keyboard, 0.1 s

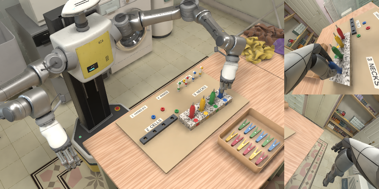R -321 826 491, 0 100 0, 57 0 -82, 104, tips 9 -10 133, 25 112 135, 7 113 135, -11 113 131. L 354 965 916, 1 100 0, 33 0 94, 11, tips 15 -31 134, 17 -69 135, 7 -48 68, -11 -46 60. Base. Camera 1076, -4 73 68, 100 6 0

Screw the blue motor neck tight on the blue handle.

L> s1 e11 x11
